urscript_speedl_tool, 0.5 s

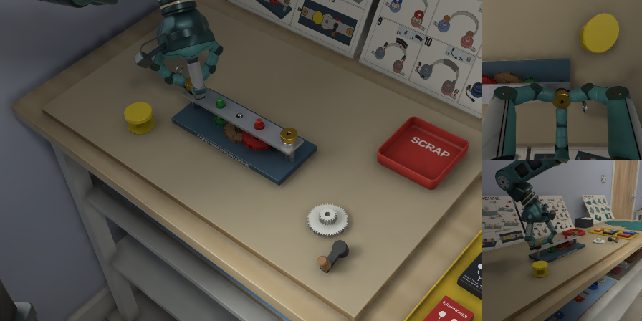R -158 821 962, 1 100 0, -28 0 96, 22, tips 0 -20 135, 17 10 134, -15 9 134. Base. Camera 894, -7 72 69, 100 9 0

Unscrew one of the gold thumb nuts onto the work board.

speedl(in_tool([0.001, 0.001, 0.001, 0.00, 0.00, -1.91]), a=5)
rq_move(243)
set_thumb([0.000, -0.003, 0.003])
set_index([0.005, 0.002, 0.005])
set_middle([-0.006, 0.003, 0.005])
set_base([0.000, 0.000, 0.000])
